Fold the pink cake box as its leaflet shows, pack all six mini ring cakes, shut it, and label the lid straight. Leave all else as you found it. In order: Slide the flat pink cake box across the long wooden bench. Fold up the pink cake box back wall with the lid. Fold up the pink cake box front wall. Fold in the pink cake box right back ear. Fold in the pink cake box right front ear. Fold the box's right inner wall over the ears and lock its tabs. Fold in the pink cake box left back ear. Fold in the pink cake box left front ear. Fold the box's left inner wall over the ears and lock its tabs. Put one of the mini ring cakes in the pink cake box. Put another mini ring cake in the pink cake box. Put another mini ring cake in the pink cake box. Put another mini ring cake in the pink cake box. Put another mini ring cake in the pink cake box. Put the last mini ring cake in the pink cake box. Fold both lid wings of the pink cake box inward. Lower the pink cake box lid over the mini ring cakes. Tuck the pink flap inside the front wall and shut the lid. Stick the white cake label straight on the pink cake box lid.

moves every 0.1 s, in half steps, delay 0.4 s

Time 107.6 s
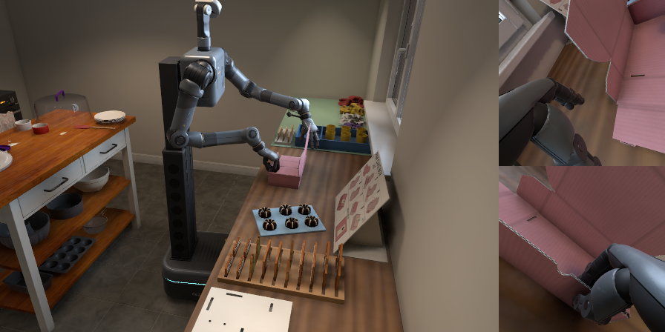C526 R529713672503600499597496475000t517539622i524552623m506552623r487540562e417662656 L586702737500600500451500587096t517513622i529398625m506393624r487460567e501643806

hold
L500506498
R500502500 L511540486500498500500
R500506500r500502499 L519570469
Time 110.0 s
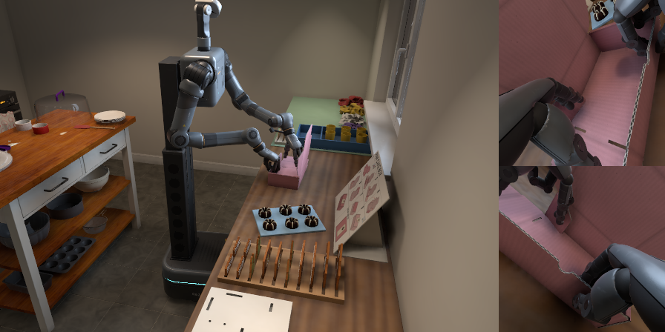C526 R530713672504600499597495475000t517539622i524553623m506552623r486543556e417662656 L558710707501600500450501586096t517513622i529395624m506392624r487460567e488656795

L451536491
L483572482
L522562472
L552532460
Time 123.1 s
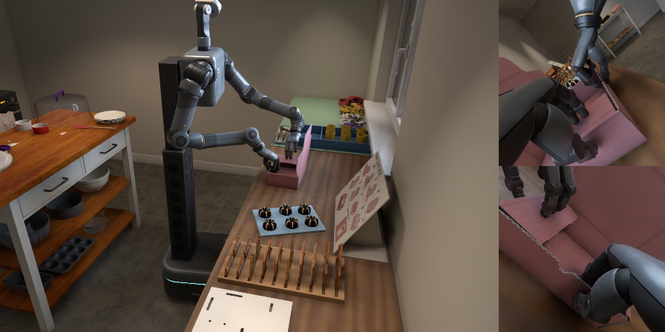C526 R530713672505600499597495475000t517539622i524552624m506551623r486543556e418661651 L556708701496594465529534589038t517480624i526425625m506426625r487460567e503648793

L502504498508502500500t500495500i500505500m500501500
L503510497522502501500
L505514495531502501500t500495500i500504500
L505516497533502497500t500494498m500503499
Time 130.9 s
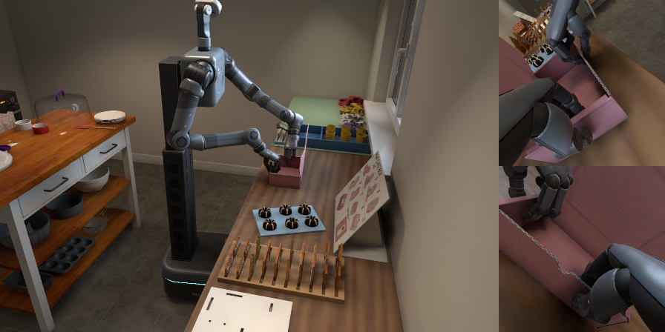C526 R530713670503600499599497485000t517538622i524553624m506552623r486543556e419661646 L554714705500600500520500598008t517463622i525440624m506439623r486457556e506644794

Rt499490500i501509500m500511500r500499504
Rt500493501m500510501r500499505 Lt500503500i500498500r500502504
Ri501506501r500499505 Lt500504501m500499501r500501505
R500498500t500498501i500504501m500504501r500499505 L500498500t500505501i500498500m500498501r500501505
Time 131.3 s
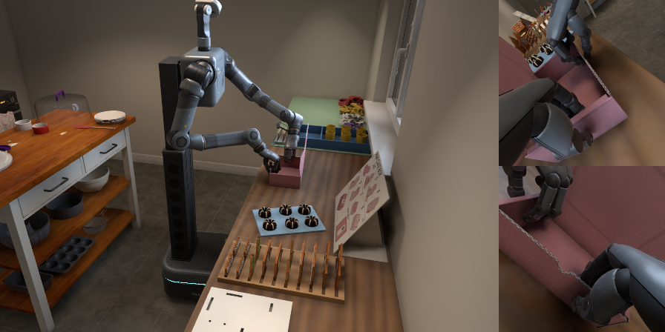C526 R530713670503600499599497485004t517535622i524556624m506555624r486543556e419661646 L554714705500600500520500598013t517466622i525437624m506437623r486457556e507644794

R500478500t500493500i501508500m500508500r500499505 L500478500t500510501i501493500m500492501r500501506
R500452500t500499500i500502500m500502500r500499504 L500452500t500503500i500498500m500498500
R499438496500498500500t500494500i501506500m500506500r500499503 L497440503500498500500t500507500i501494500m500494500r500501504
R497436487502496500500t500491500i501509500m500509500e501492476 L496440509500494500500t500510500i501491500m500491500
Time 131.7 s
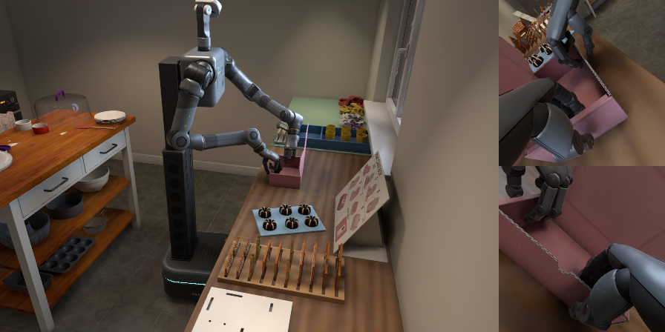C526 R530713670503600499599497485021t517528623i525565625m506565624r487542562e419661646 L554714705500600500520500598018t517470623i525435624m506435624r487458561e507644794

R493448458502486502500t500485500i501515500m500515500 L489452520500482500500t500515500i501485500m500485500r500501502
R488462424500476502500t500482500i502517500m500517500 L486464534500470500500t500518500i502483500m500483500
R484470404499474504500t500485500i501514500m500514500 L483476539500466502500t500519500i502482500m500482500
R484474402501476504500t500501500i500498500m500498500 L481482539500466502500t500519500i502482500m500482500
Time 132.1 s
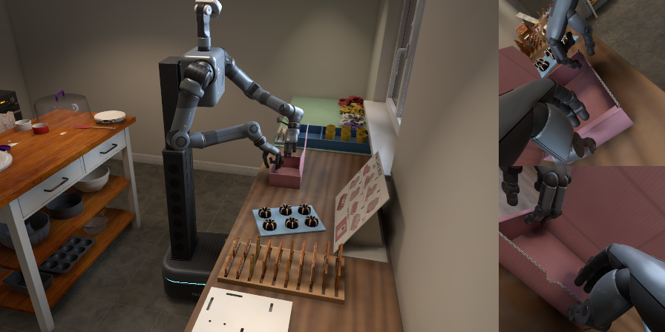C526 R530701669503600500599497487034t517522623i526572625m506572625r487540566e419660643 L554702706500600500518500598033t517478623i526428624m506428624r487459566e507642798

R487480401t500501500i500499500m500499500 L483484541500466500500t500518498i502483499m500482500
R487488399500498502500t500496500i500504500m500504500 L485484542500466500500t500513498i501488499m500486500
R489496399500510502500 L485482542500466500500i501493499m500492500
R489502399500522502500t500494500 L483482541500466500500
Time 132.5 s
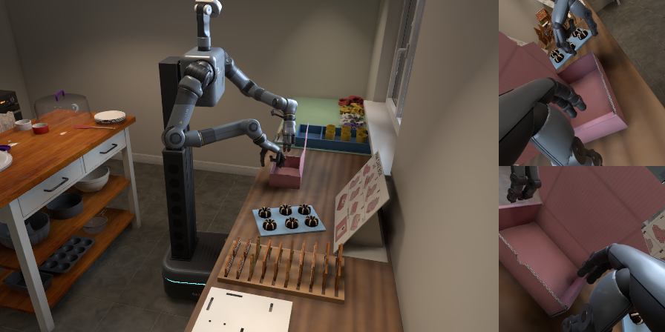C526 R527694650501600500600499505066t517505623i527588625m506588625r487540567e416650625 L550695714500600500494500600077t517500624i528406625m506406625r487460567e499642810

R490506397500528502500 L483484541502466500500
R492506398500530500500 L485486540502466500500
R492506398500530500500 L490490527500478500500
R489508399500530502500 L496496509500492500500
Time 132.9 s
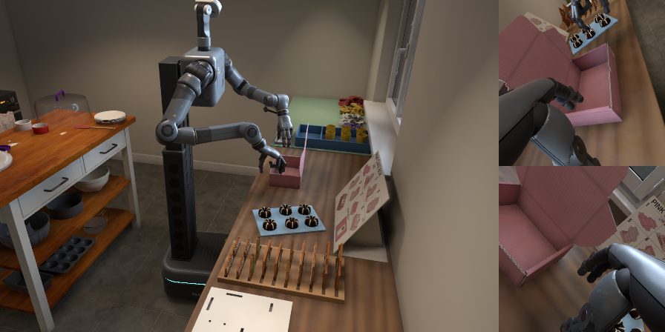C526 R524692628499600500600501499073t517502623i528592625m506592625r487540567e411643618 L547691723500600499468501595096t516513622i529394624m506393625r487460567e488642819

R490508397500530502500
R492506398500530502500
R492506398500530502500
R492504398498530500500
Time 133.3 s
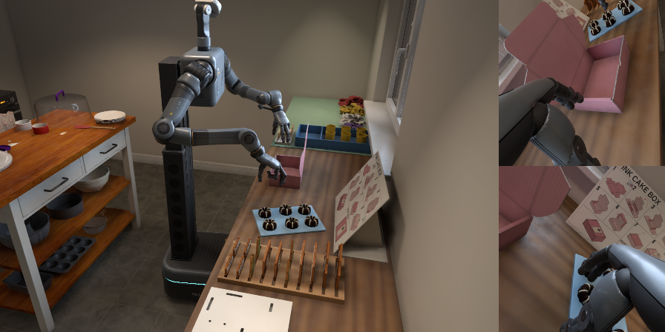C526 R522694605499600501597502476074t517502623i528592625m506592625r487540567e410642618 L544689729500600500452500588096t516513622i529395624m506393625r487460567e480642822

R491504400498530500500
R491506400500530502500
R491506400500530502500
R493504402498528500500
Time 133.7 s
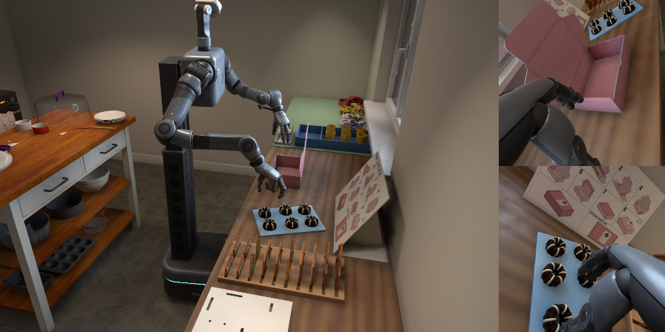C526 R521696582498600502589503455074t517502623i528592625m506592625r487540567e413643617 L544689729500600500452500588096t516513622i529395624m506393625r487460567e480642822

R494504433498518500500
R497500475
hold
hold
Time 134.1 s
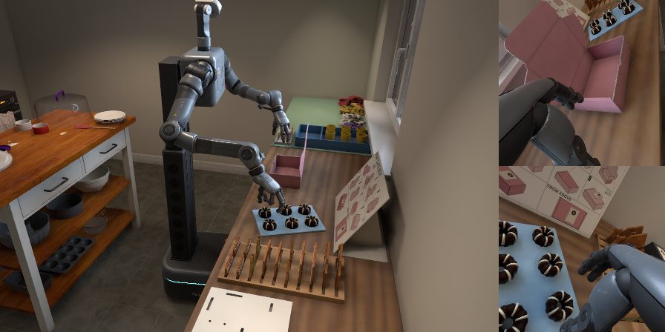C526 R519697560498600503577504436074t517502623i528592625m506592625r487540567e421643614 L544689729500600500452500588096t516513622i529395624m506393625r487460567e481642822

R500500502500502500500
hold
R500500500500500500500
L498500500
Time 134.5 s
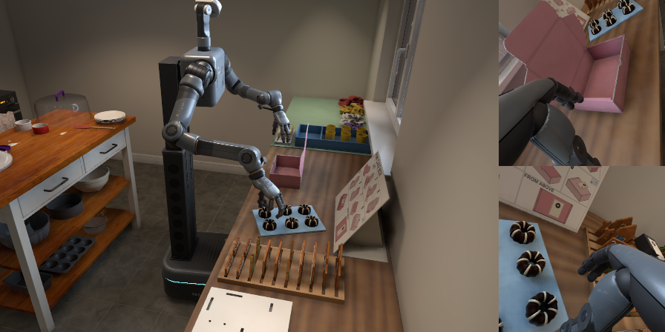C526 R519697557498600502575503434074t517502623i528592625m506592625r487540567e422643614 L544689729500600500453500588096t516513622i529395624m506393625r487460567e481642822

hold
hold
hold
hold
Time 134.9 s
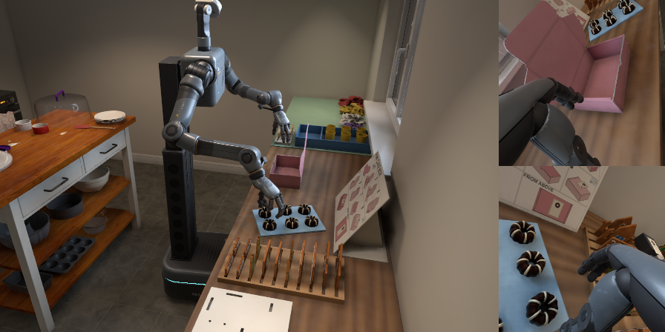C526 R519697557498600502575503434074t517502623i528592625m506592625r487540567e422644614 L544689729500600500453500588096t516513622i529395624m506393625r487460567e480642822

hold
hold
hold
hold
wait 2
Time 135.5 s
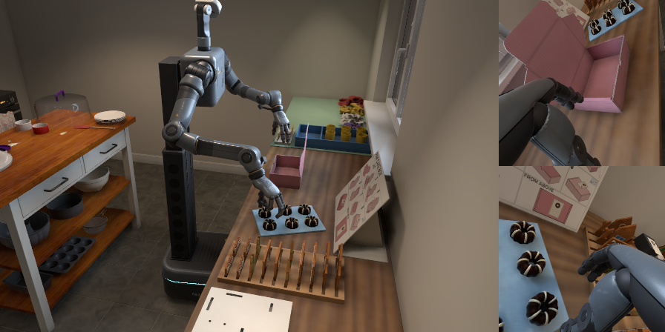C526 R519697557498600502575503434074t517502623i528592625m506592625r487540567e422644614 L544689729500600500453500588096t516513622i529395624m506393625r487460567e480642822

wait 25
R506540518e505510507
R511576535t500502500i500498500m500498500
R510578529t500505500
R505564515t500502500
R501556506
R500548502
R500528500
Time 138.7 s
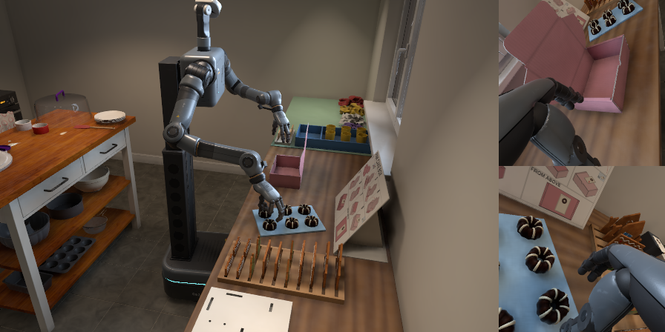C526 R520707562498600503575503434072t517502623i528591625m506591625r487540567e424647617 L544689729500600500453500588096t516513622i529395624m506393625r487460567e480642822

hold
R498506502
R498506502502500502500
hold
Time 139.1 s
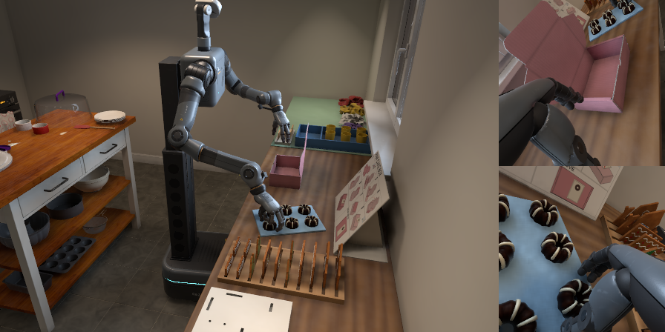C526 R521718563498600502575503434069t517504623i528590625m506590625r487540567e426650619 L544689729500600500452500588096t516513622i529395624m506393625r487460567e480642822

Ri500499500
hold
hold
hold
R500502502
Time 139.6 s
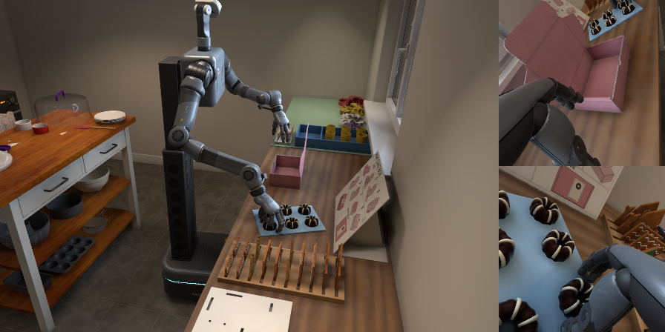C526 R521718563498600502575502434069t517504623i528590625m506590624r487540567e426650620 L544689729500600500453500588096t516513622i529395624m506393625r487460567e480642822

R500500502t500503500i500497500m500497500
R500500500t500505500i500495500m500495500
Rt500505500
Rt500505500i500495500m500495500
Rt500505500i500495500m500495500
Rt500505500i500495500m500495500
Rt500504500i500495500m500495500
R500500500t500504500i500495500m500495500
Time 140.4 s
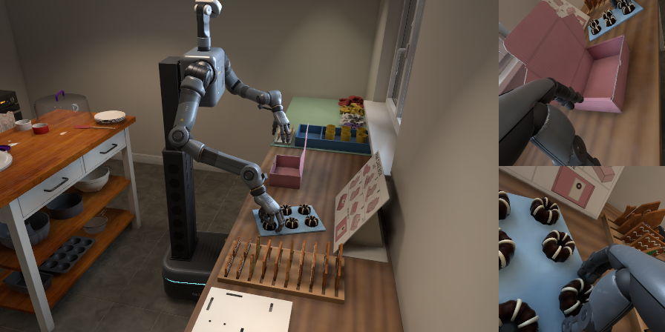C526 R521718563498600502575503434061t517508623i527587625m506586624r487540567e426650619 L544689729500600500452500588096t516513622i529395624m506393625r487460567e480642822

Rt500499500i500495500m500501500
Ri500495500m500501500
Ri500495500
Rt500504500i500499500m500498500
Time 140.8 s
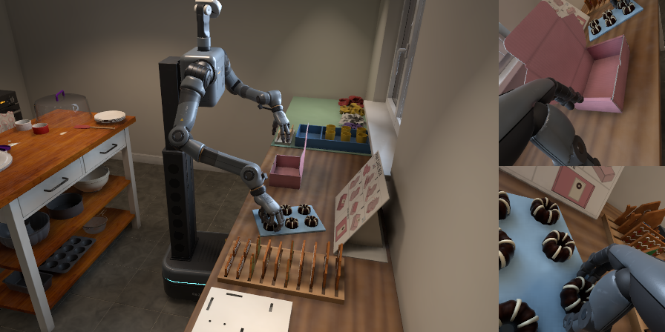C526 R521718563498600502575503434053t517512624i527582625m506581625r487540567e426650619 L544689729500600500452500588096t516513622i529395624m506393625r487460567e480642822

Rt500508500m500496500r500500498
Rr500500497
R500496500i500498500
R500476500i500497500r500500497
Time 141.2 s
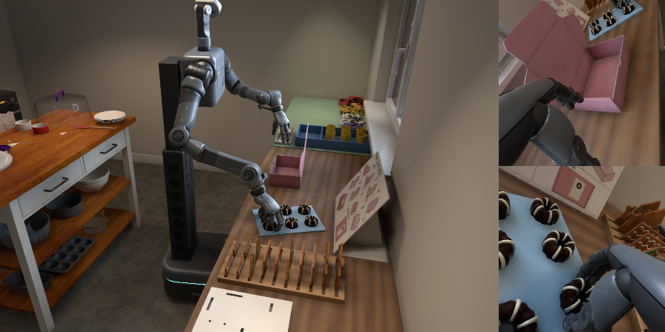C526 R521718563497600502575504434051t517511624i526578625m506581625r487540567e426650619 L544689729500600500452500588096t516513622i529395624m506393625r487460567e480642822

R500454500m500496499r500500497
R500446500
R500448500
R500468500r500501498
R502488500
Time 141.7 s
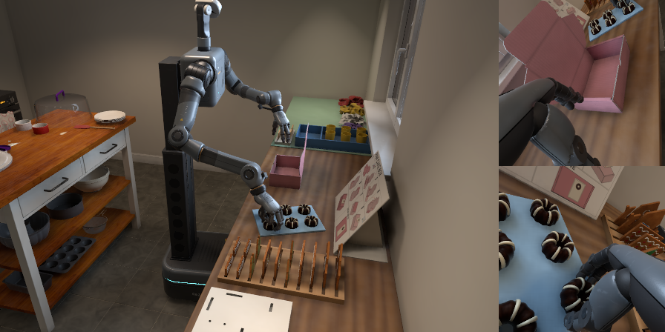C526 R521715563497600502575504434049t517514624i526578625m506580625r487540563e425649618 L544689729500600500453500588096t516513622i529395624m506393625r487460567e480642822

hold
R500500500t501506500i500497500
hold
hold
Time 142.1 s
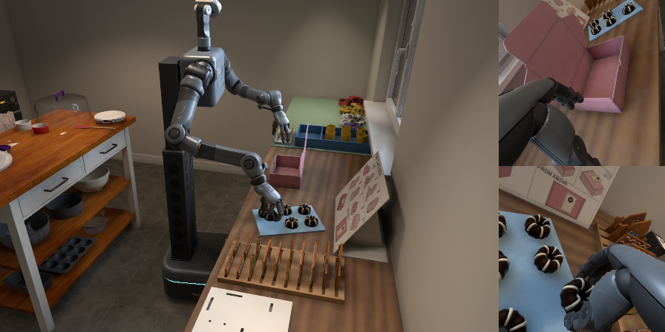C526 R521706563497600502575504434048t517514624i526578625m506579624r487541560e423647617 L544689729500600500453500588096t516513622i529395624m506393625r487460567e480642822

hold
hold
hold
hold
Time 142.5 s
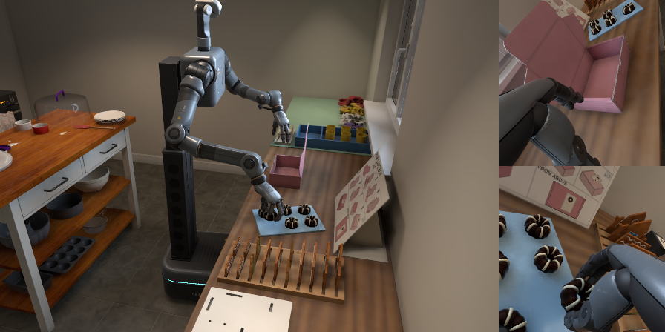C526 R521706563497600502575504434047t517515624i526577625m506579624r487541560e423647617 L544689729500600500453500588096t516513622i529395624m506393625r487460567e480642822

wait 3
R504466517500492500500t500505499i500496499m500496500
R508438539500484500500
R512454560500476500500
R516484579500468500500
R516496585500464502500
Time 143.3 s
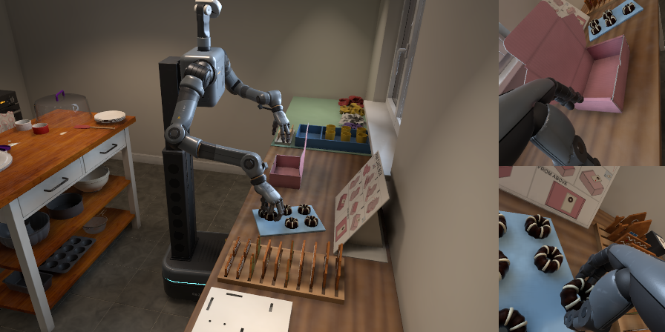C526 R521703564497600503576504436046t517515624i526577625m506578624r487541560e422646616 L544689729500600500453500588096t516513622i529395624m506393625r487460567e480642822

R516498585500464502500e487486493
R518500586502464500500
R518500586502464500500
R516500585502464500500
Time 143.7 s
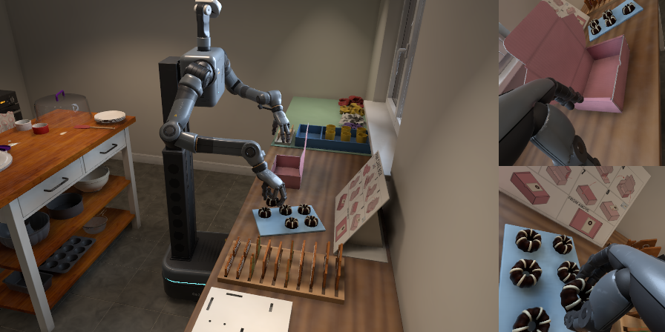C526 R524697580497600501589503454045t517515624i526576624m506577625r487541560e418644616 L544689729500600500453500588096t516513622i529395624m506393625r487460567e480642822

R516500587502464500500
R516498587500464500500
R518498586500464500500
R518498586502464500500
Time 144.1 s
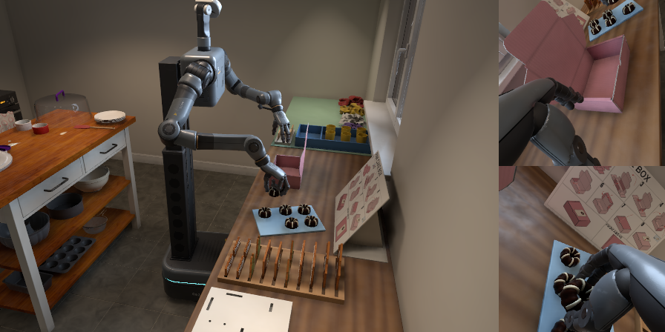C526 R527697599496600500598504480045t517515624i526575624m506577625r487541560e417642614 L544689729500600500453500588096t516513622i529395624m506393625r487460567e480642822

R516498585502466500500
R517498583502466502500
R517498581502464502500
R516498579500464500500
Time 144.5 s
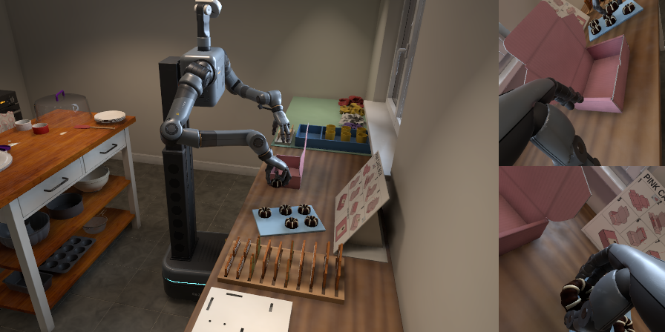C526 R531697618496600499600504507044t517515624i526575624m506577625r487541560e420641612 L544689729500600500452500588096t516513622i529395624m506393625r487460567e480642822

R516500577500464500500
R516500575502464500500
R515502573502466500500
R518512578502468500500
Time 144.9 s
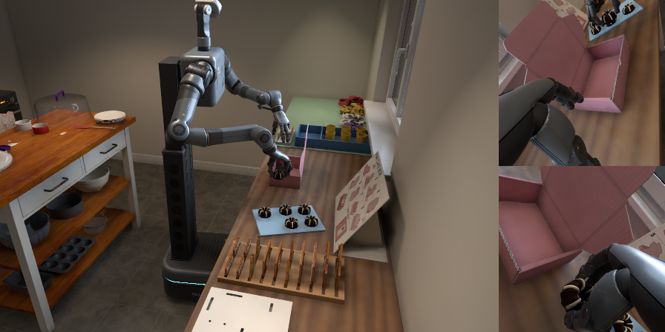C526 R534696637495600498594505534044t517515624i526575624m506577625r487541560e427641609 L544689729500600500452500588096t516513622i529395624m506393625r487460567e480642822

R519524580502472500500
R514548567500484500500
R509572545
R504574521
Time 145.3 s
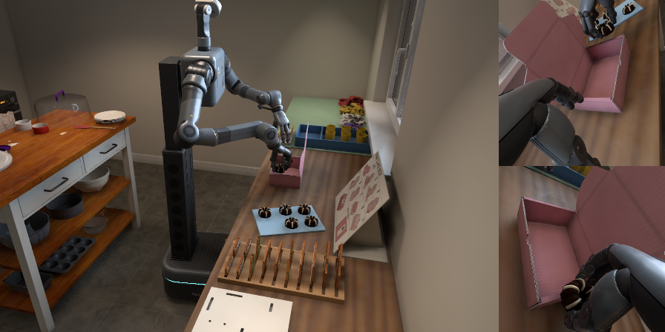C526 R537698653496600497582505557044t517515624i526575624m506577625r487541560e437643609 L544689729500600500453500588096t516513622i529395624m506393625r487460567e480642822

R501564506
R498550498
R498538498
R500520500500500500500
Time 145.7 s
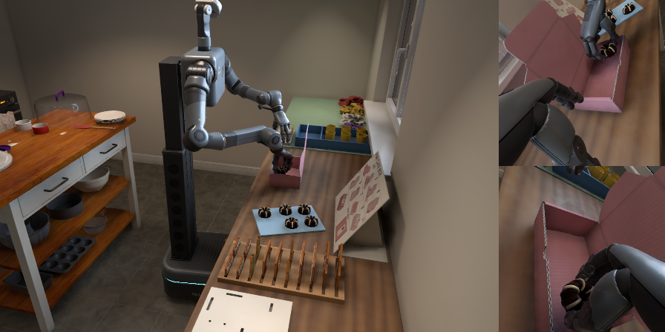C526 R540711664496600496577506563044t517515624i526575624m506577625r487541560e443649615 L544689729500600500452500588096t516513622i529395624m506393625r487460567e480642822

hold
hold
hold
hold
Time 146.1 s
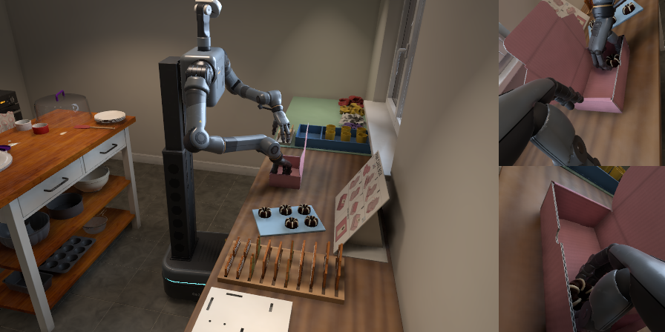C526 R540719664496600497577505563044t517515624i526575624m506577625r487541560e443651617 L544689729500600500453500588096t516513622i529395624m506393625r487460567e480642822

hold
Rt499506499i500499500
hold
hold
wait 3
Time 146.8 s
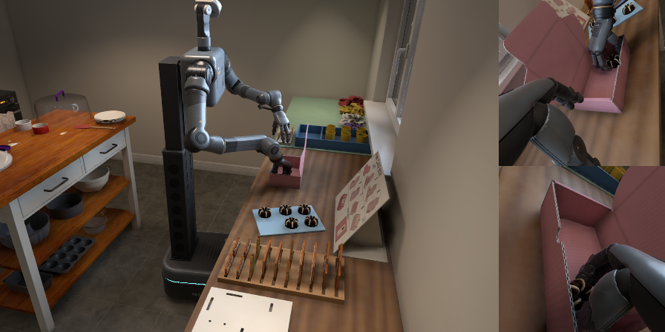C526 R540719664496600497577505563044t517516623i526575624m506577625r487541560e443651617 L544689729500600500453500588096t516513622i529395624m506393625r487460567e480642822

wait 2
Rt500502500i500499500m500499500
Rt500499500i500499500m500499500
Ri500501500m500501500
Rt500499500i500502500m500502500
Rt500498500i500503500m500503500
Rt500497500i500504500m500504500
Rt500495500i501507500m500506500r500499503
Rt501496500i501508500m500506500r500499505
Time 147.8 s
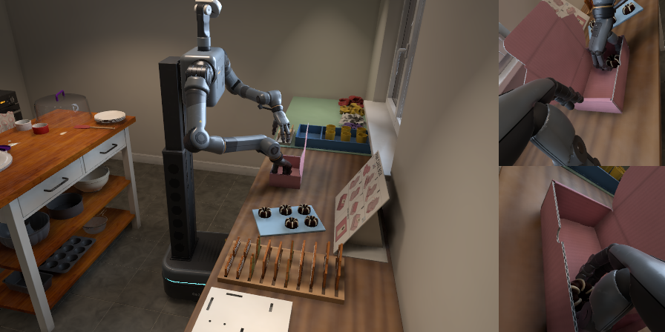C526 R540719664496600497577505563046t516514623i526576624m506578625r487541560e443651617 L544689729500600500453500588096t516513622i529395624m506393625r487460567e480642822

Rt501496500i501507500m500506500r500499505
Ri500505500r500500504
hold
Rr500500502
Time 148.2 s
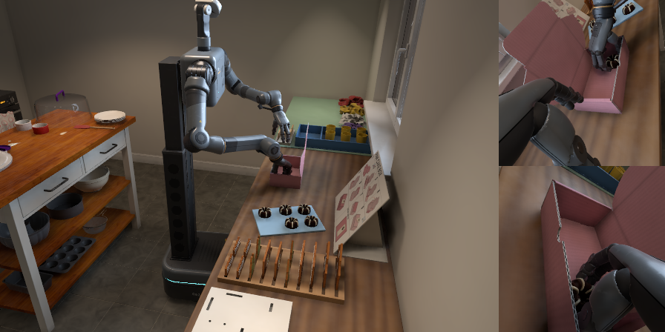C526 R540719664496600497577505563053t516512623i527581624m506582625r487541561e443651617 L544689729500600500453500588096t516513622i529395624m506393625r487460567e480642822

R500500500i500501500
Ri500500501m500499500
R500480500i500499500
R500444500t500502500
R500416498t500509500i500496500m500497500r500500499
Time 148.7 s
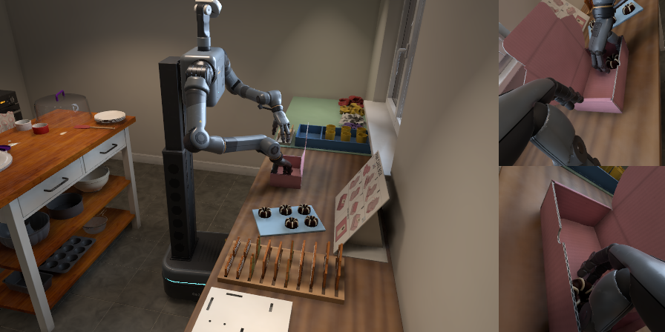C526 R540719664496600497577505563061t517509623i527587624m506586624r487540566e443651617 L544689729500600500453500588096t516513622i529395624m506393625r487460567e480642822

R498404498t501515499i500494500m500494499r500500497
R495416476t500511499i500495500m500496499e492474472
R487446438t500498500i500502500m500502500r500500499e475464466
R481474410t499484501i501509500m500509501r500500502
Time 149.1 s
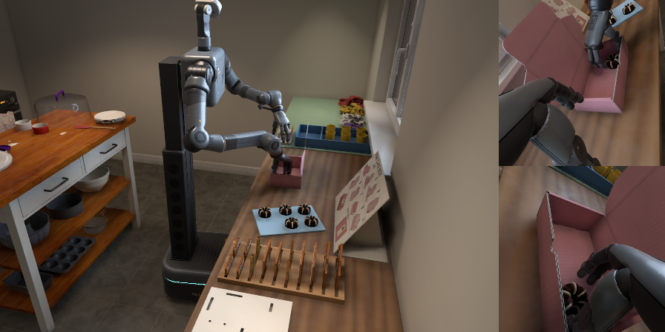C526 R540709664496600496577505563058t517511623i527585625m506585624r487540567e442648614 L544689729500600500453500588096t516513622i529395624m506393625r487460567e480642822

R477490397t500481501i501511500m500511501
R479498391r500500502
R483500392
R488500395t500498500
